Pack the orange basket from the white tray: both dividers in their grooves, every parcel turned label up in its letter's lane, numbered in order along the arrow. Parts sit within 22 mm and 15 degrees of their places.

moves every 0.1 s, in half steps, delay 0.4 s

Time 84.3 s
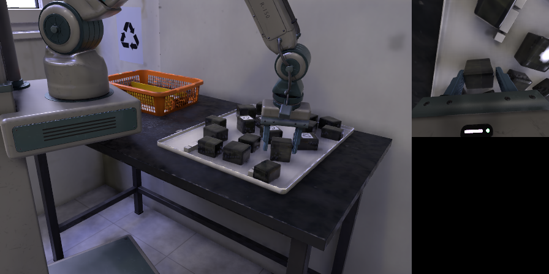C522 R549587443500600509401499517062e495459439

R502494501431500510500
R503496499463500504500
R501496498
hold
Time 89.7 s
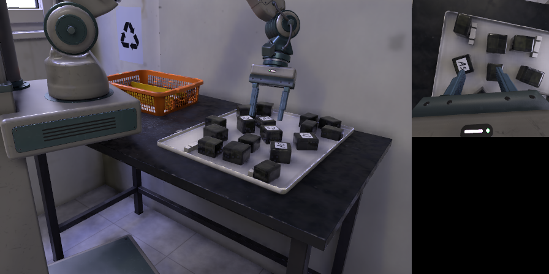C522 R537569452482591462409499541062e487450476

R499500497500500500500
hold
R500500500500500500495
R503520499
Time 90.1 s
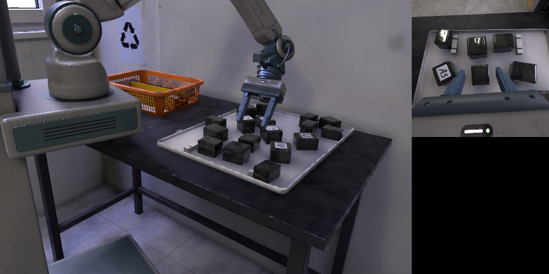C522 R531575458465576446416501554062e492466493

R503550497
R501568496501498503500
R500562500
R500540500
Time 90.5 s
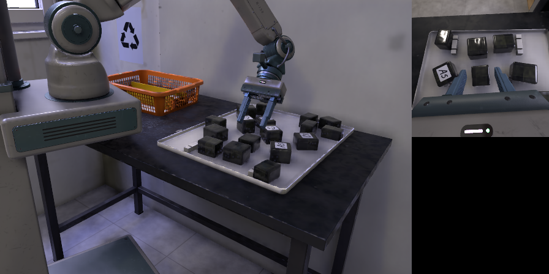C522 R531575458465576446416501555057e492466493

R500518500
hold
hold
hold
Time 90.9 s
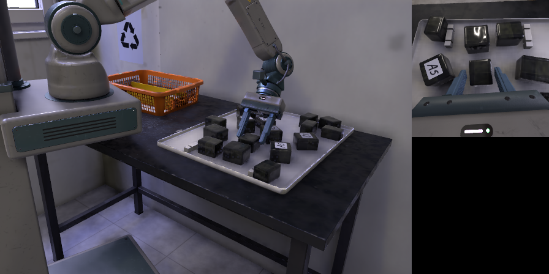C522 R531587457465576446416499554057e497473494

R500500500500500500483
hold
hold
hold
hold
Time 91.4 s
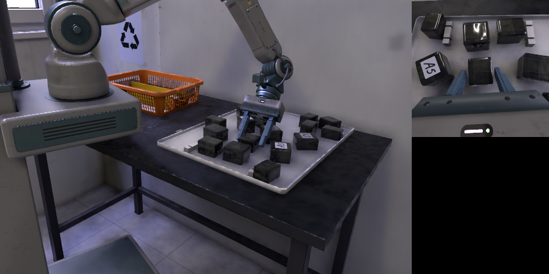C522 R531588457465576446416499554057e497475494

R500482500509498493493
R500454500525496483504
R500434500548492470500
R497432501568488462500
R497446501571486459500e432380360
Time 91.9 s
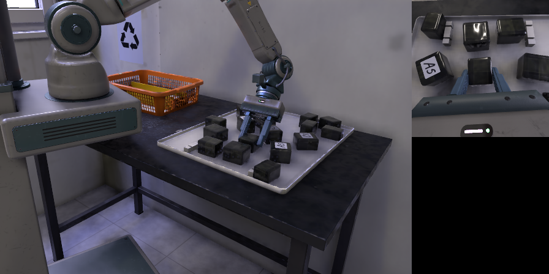C522 R531588457465576446416500554046e497475494

R498464499561490466500e448424380
R499482502549492475500e467458400
R501488503546492478500e476476398
R500490500545492480500
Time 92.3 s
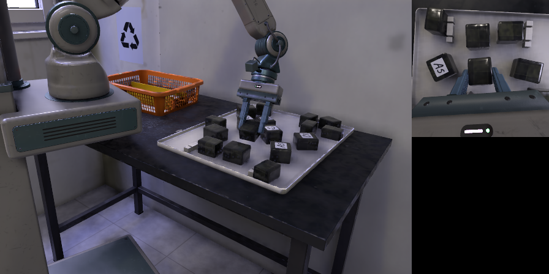C522 R531578458483594470413499549046e488453479

R498494499543492481500
R498498499543492481500
R499498502545492482500
R498504499546492482500
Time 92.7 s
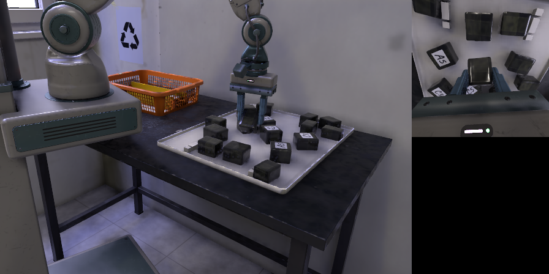C522 R531573458504600508410500543046e480441457

R500532500552492480500
R501560503556492479500
R502566501549494481500
R502556501534496487500
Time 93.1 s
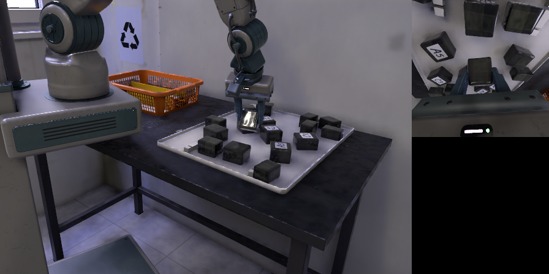C522 R530572458515592537407500537046e476443429

R501538504520498492500
hold
R500504500
hold
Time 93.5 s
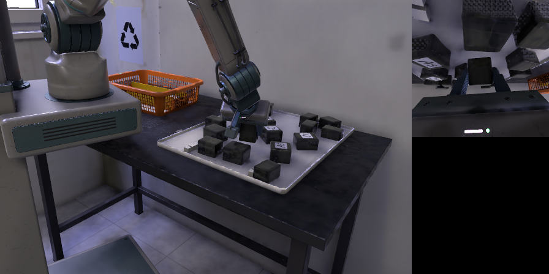C522 R530581457523571566405500532046e474468393

R498500499499500502510
R500502500483498507500
R499502502459498513500
R500500506445498517500
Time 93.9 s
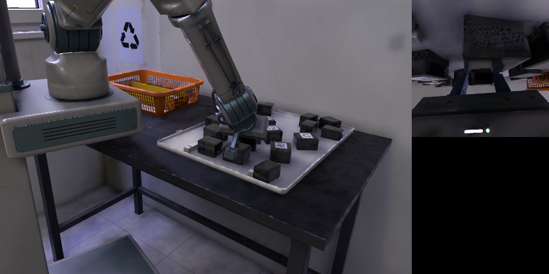C522 R530586458525564572405501531046e473478385

R501498504445500519500e556396668
R500498500449500518500
R500498500450500516500e535438673
R501498503450500516500
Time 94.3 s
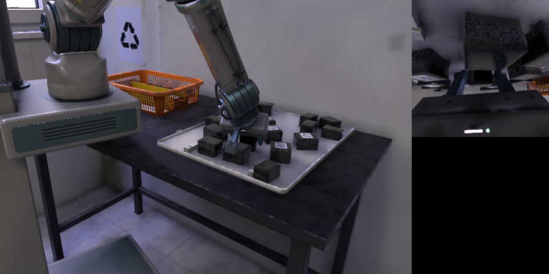C522 R530587458521574564405500531056e477470394

R501500503450500516500e522474675
R502500501452500517500
R498500499452500517500e510506654
R497500501445500519500e506522653
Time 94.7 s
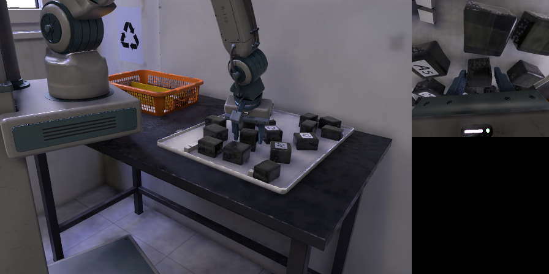C522 R530586458511594533405500530056e486453427

R497502501433500523500e509546656
R498502499421500526500e511572663
R501500498416500528500
R501498498417500526500
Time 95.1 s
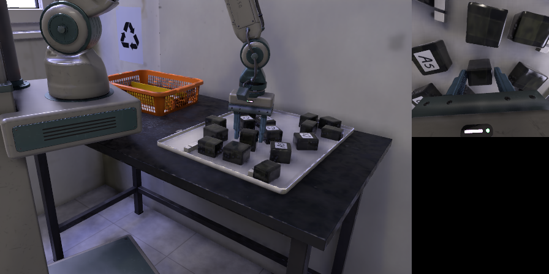C522 R530586458500600501405500530056e489450460

R501500498443500518500
R498500499
hold
hold
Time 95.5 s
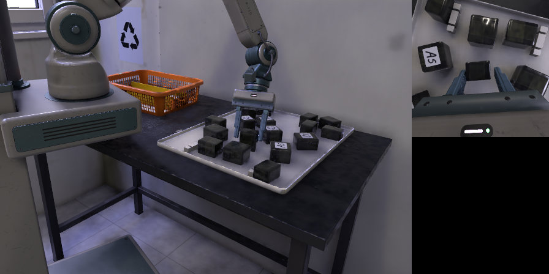C522 R530586458484587453405499531056e491462491

R500502500
hold
R501500498498500499487
R500500500
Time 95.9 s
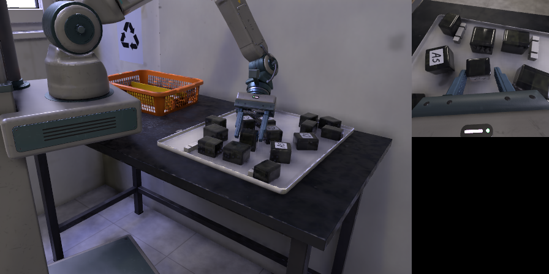C522 R530585458478571433405500531056e491473503

hold
hold
R498496499514500496496
R498488499543498487500
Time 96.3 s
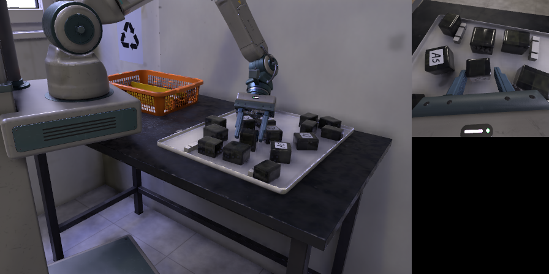C522 R530586458478570433405500531045e492474503

R499484497569500479500
R499484496581500473500e480388351
R501490498583500474500e479412342
R501494498572500476500e485444349
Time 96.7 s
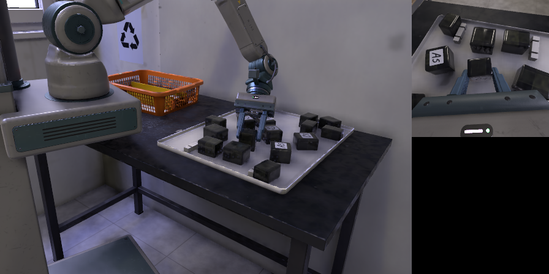C522 R530586459479572434405500531046e491472502

R501500496560500479500e492470353
R501504498553500482500
R501506498550500484500e493506339
R499508497550500484500e490524334
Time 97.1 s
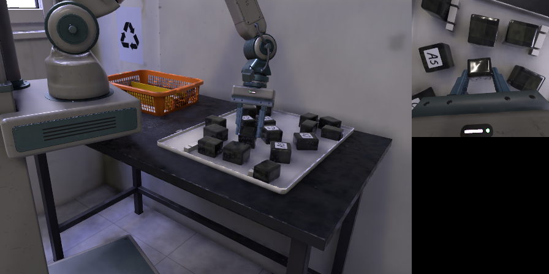C522 R530583458493598479405499530046e488452475

R500512500550500485500
R500512500548500485500
R500512500548500485500
R500514500548500485500
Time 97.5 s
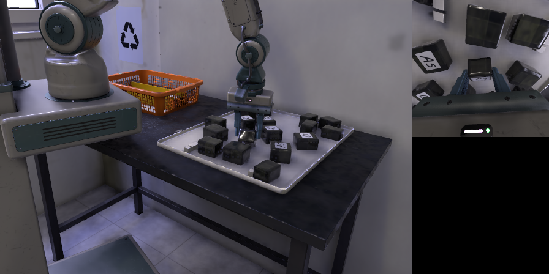C522 R530584458505598518405500530046e487448445

R502518501546500484500
R502516501534500488500
hold
hold
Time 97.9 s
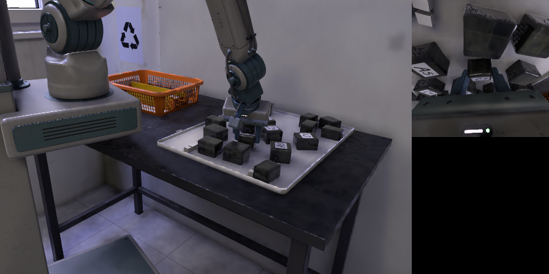C522 R529586457515586548404500530046e482459411

R501508503500500500500
hold
R501508503500500500510
R501508504487500506500
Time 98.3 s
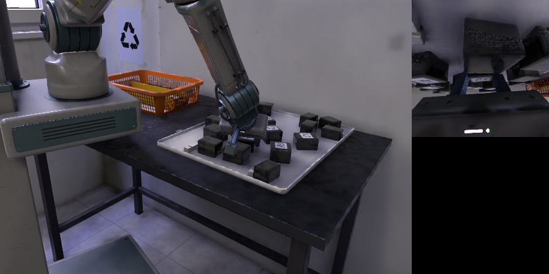C522 R529588457521571567404500530046e475474390

R501508504468500512500
R502502507454500516500
R502500505450500516500e552412660
R502500505450500516500
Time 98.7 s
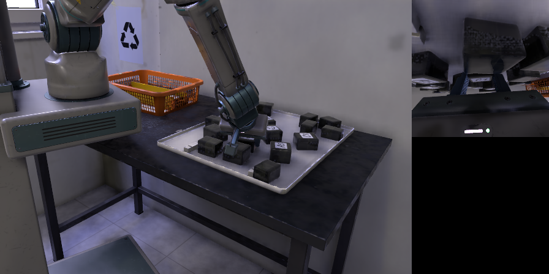C522 R529588457521571567404501530053e475474390

R501500504450500516500e537444680
R501500504450500516500
R501500503452500517500e519480676
R501500503455500514500
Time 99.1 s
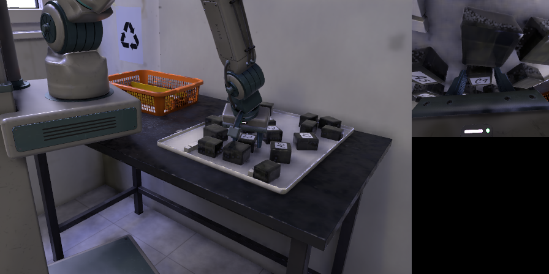C522 R530589458514588545405500530056e485460413

R500500500471500509500e504502597
R500500500488500504500
hold
hold
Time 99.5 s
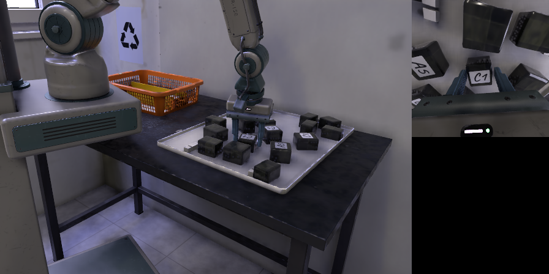C522 R530589459504599514405499530056e490451448

hold
R498500499500500500487
hold
hold
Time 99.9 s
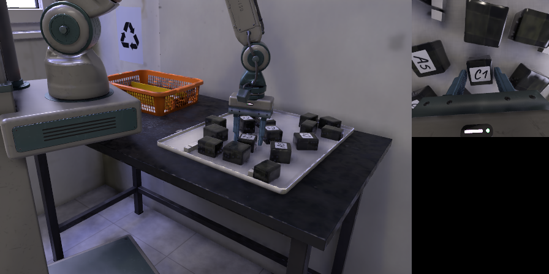C522 R530589458500600501405500530056e491452461

R500472500
R500430500500500500496
R494390506498496499500
R482374515498490499500
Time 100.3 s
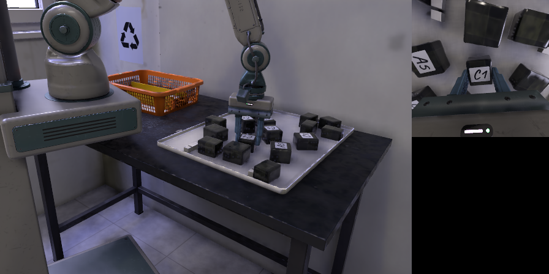C522 R530589459500600501405500530046e491452461

R459390539500472500500
R431422563499452502500
R410458583499438502500
R401482595499432502500
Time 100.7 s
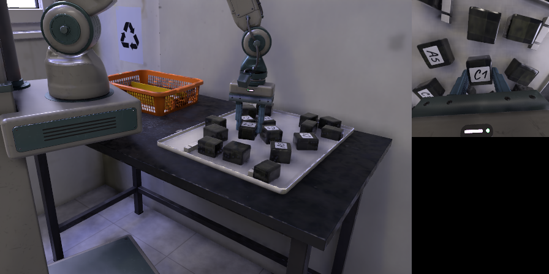C522 R530576459500600501404500529046e483444461

R399496596500428500500
R397502595500428500500
R397502595499428502500
R397500595499428502500
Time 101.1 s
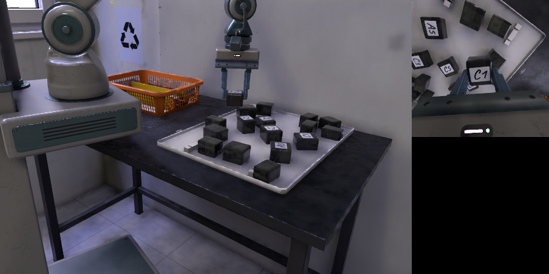C522 R517559470500600500400500500046e464431463

R399500596502428501500
R397502595502430501500
R396500597501430503500
R396500597499428502500
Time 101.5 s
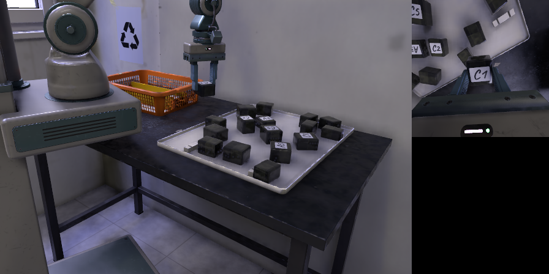C522 R496559490500600499413500452046e453427468

R398500598500428500500
R398502598502430501500
R397500595501430503500
R397500595499428502500
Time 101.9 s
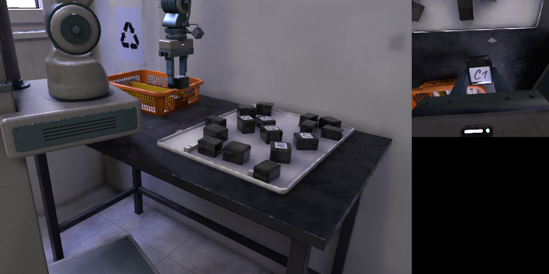C522 R475559509500600499447499415046e446426473

R396500597500428500500
R396502597502430501500
R397500595502430501500
R399500596501428503500
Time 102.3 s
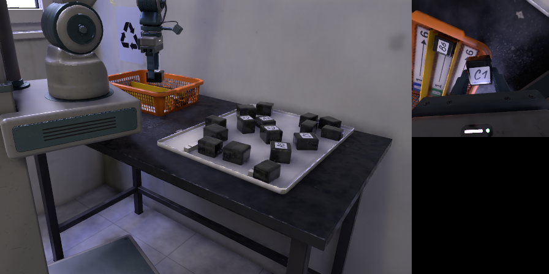C522 R454559528501600499495499400046e444427482

R401512595501430503500
R405534590502434501500e489554593
R426558567502450501500e483558591
R457578538500472500500
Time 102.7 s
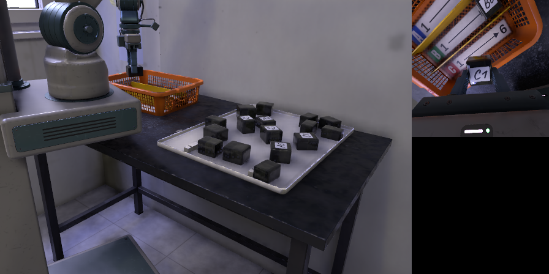C522 R433560548501600499545499411046e443432495

R487566514500488500500
R499534502
hold
hold
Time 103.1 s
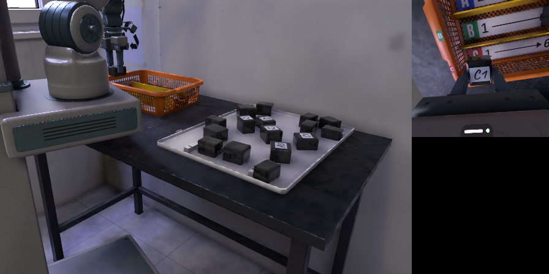C522 R414566566501600499580499439046e441443513

hold
hold
hold
R502498501
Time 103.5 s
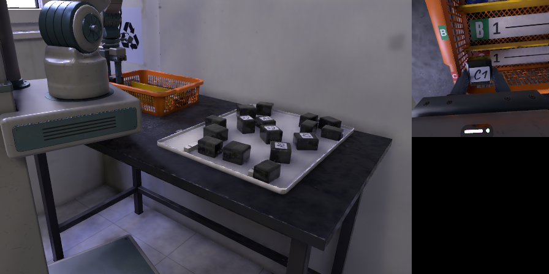C522 R412574567501600499583499444046e440448520

hold
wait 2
R499534497502500501500
R500566494
R500576494
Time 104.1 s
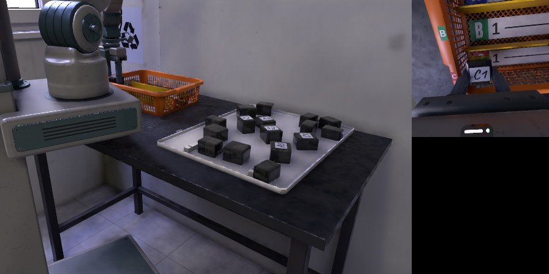C522 R412574567501600499583499444046e440448520

R501558496
R501532498
hold
R500500500
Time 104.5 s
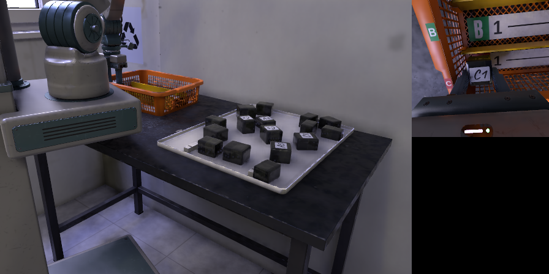C522 R412583567501600500583499444046e439451523

hold
R500500500500500500510
R500500500500500500503
R500492500
R500456500
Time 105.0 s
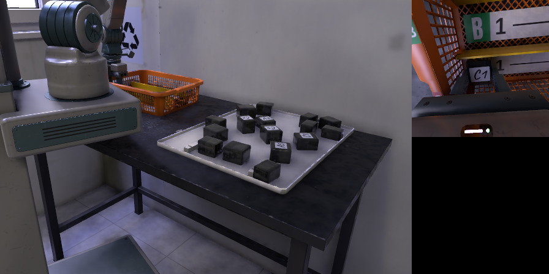C522 R412589567501600500583500444046e438456528

R503412499
R514380490500506500500
R531378477500516500500
R566410457500534500500
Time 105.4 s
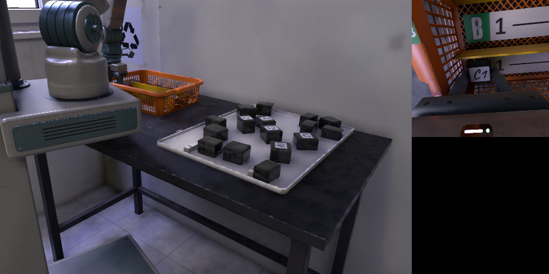C522 R412588567501600500583499444049e438456527

R596452438500550500500
R614488428500560500500
R619508425500564500500
R619516425498564499500
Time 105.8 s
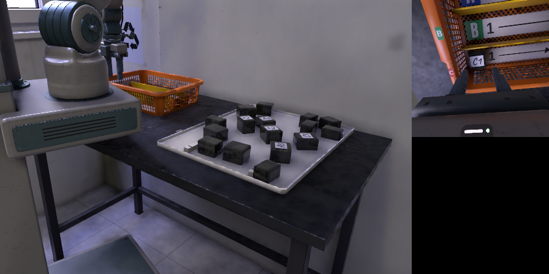C522 R415567565501600501580500440049e442443513

R620518423498562499500
R620518423500562500500
R620516423500562500500e527496465
R619516425500562500500
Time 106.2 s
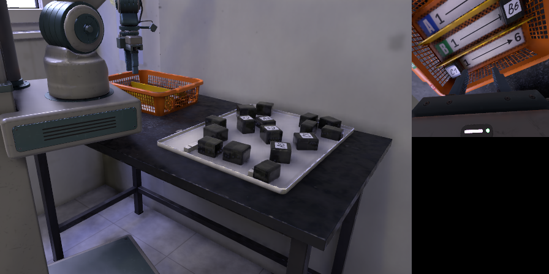C522 R436562551501600501551500414049e446434498

R617516424500562500500
R620518423500564500500
R620518423498562499500
R619516425498562499500
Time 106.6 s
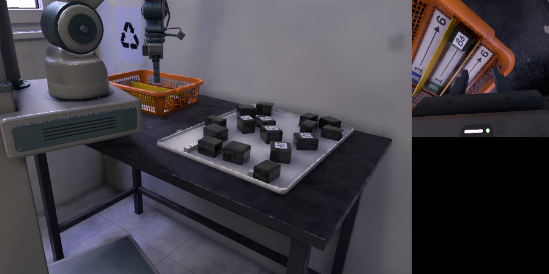C522 R461566536501600500508500400049e453433490

R619516425500562500500
R619516425501562498500
R617518424501562498500
R617516424498562499500
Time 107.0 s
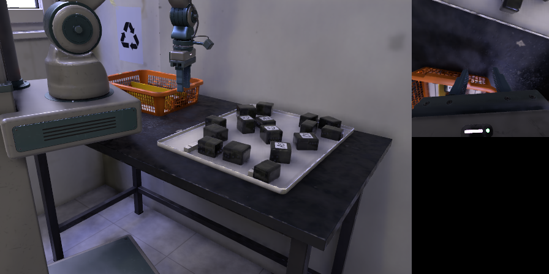C522 R485569520500600500464500407049e462435483

R617516426500562500500
R603514434500554500500
R582512446501544498500
R549506468499526497500
